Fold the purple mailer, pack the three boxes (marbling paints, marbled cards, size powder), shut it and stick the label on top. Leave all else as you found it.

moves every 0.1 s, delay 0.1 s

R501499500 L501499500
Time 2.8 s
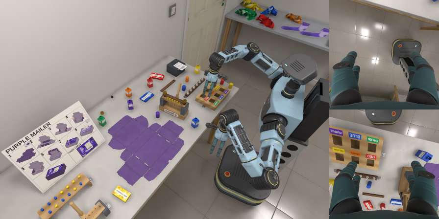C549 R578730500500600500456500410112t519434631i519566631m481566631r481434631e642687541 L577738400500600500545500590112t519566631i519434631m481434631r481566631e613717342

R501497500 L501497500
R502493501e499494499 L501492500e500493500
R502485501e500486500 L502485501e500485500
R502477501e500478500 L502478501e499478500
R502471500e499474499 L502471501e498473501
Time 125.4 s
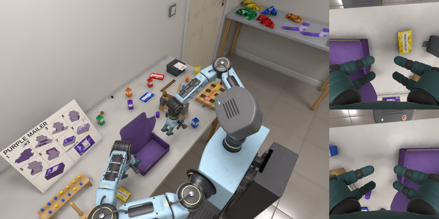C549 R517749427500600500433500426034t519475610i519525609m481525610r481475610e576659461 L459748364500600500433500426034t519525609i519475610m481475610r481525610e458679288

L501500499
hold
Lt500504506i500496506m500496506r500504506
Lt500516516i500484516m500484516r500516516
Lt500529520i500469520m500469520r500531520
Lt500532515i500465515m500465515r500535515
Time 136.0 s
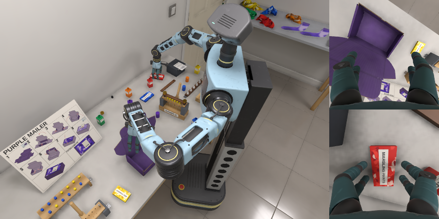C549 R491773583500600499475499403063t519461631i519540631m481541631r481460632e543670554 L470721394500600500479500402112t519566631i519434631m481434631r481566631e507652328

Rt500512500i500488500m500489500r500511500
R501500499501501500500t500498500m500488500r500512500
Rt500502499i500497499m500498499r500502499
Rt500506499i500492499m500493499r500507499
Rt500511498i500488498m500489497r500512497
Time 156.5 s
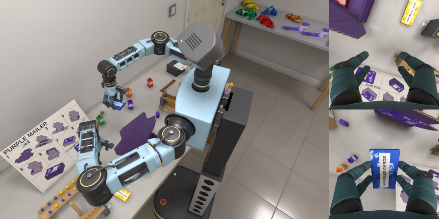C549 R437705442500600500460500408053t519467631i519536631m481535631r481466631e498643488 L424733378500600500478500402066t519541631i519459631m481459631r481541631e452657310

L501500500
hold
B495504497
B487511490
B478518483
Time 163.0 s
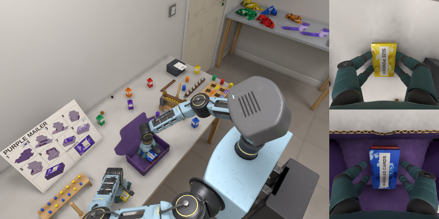C549 R482770402500600500434500425071t519457631i519544631m481543631r481457631e548678413 L449775346500600500449500414044t519530630i519469631m481470631r481530631e456674284

R507456502e506469524 L502448501
R516445507500498500500 L504433504
R528450512500497500500 L509435510500501500500
R542462519500494500500 L516448523499503500500
R553473525499493500500 L523463538499504500500
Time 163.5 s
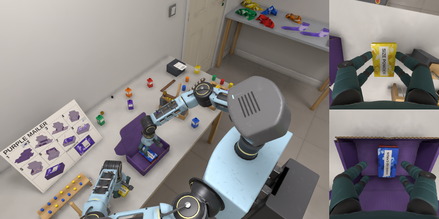C549 R487753404499600501436500423071t519457631i519544631m481543631r481457631e556665427 L451754348500600501448501414044t519530630i519469631m481470631r481530631e454664279

R561480529499492499500e550478539 L530480552499505500500e498500547
R565484531499491499500e556479534 L535491561500506500500e501503558
R566485530500491499500e559480529 L538496565500506500500e507507566
R563486528500491499500 L540498566501506500500e513509568
R545490519 L541499566501506500500e519509567
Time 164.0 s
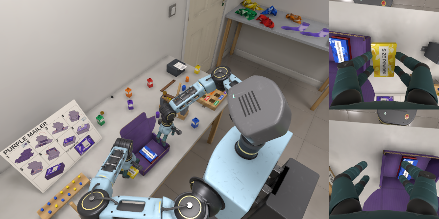C549 R512745416499600500446499416071t519457631i519544631m481543631r481457631e580656442 L464747371500600499442499419044t519530630i519469631m481470631r481530631e455666303

R525495509 L540499566501506500500e526510567
L539499566501507500500e533509567
R502499500500499499500 L536500562501506500500e537508560
L526500543501505500500
L515499522
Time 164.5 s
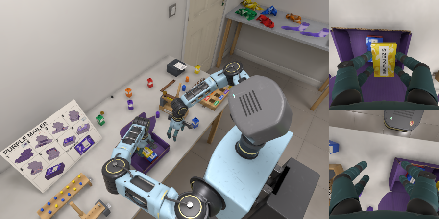C549 R521743420499600500449500414071t519457631i519544631m481543631r481457631e586654443 L480747399500600499435499424044t519530630i519469631m481470631r481530631e468669329

hold
hold
hold
hold
hold
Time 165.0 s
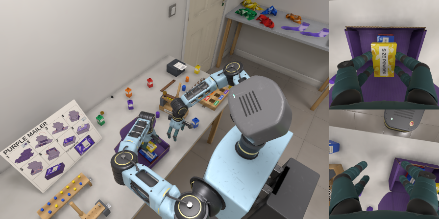C549 R521743420500600500450500414071t519457631i519544631m481543631r481457631e586654443 L482747402500600500433500426044t519530630i519469631m481470631r481530631e470669330

hold
R500500499 L499500498
hold
hold
hold
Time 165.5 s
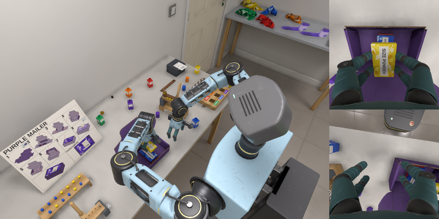C549 R521743420500600500449500414071t519457631i519544631m481543631r481457631e586655443 L482747402500600500433500425044t519530630i519469631m481470631r481530631e469669330

hold
L500517498
L500535497
L500545496
L500542497
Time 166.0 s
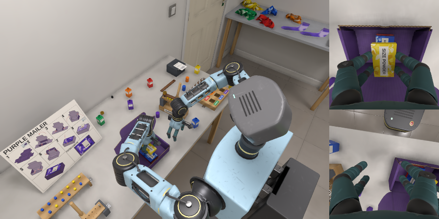C549 R521743420500600500450500414071t519457631i519544631m481543631r481457631e586655443 L482756402500600499433500425044t519530630i519469631m481470631r481530631e472674331

L501534497
L501527498t500494499i500510498m500510498r500490498
L501516498t500498500i500504500m500504500r500497500
L500508498t500501500i500499500m500499500r500501500
Lt500503500i500497500m500497500r500503500
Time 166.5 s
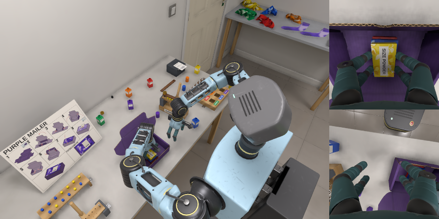C549 R521743420500600500450500414071t519457631i519544631m481543631r481457631e586655443 L482767401500600500433500426047t519531631i519468631m481469631r481531631e476680332

Lt500505500i500495500m500495500r500505500
Lt500508500i500492500m500492500r500508500
L501499499i500495500m500494500r500506500
Lt500503501
Lm500499500r500501500
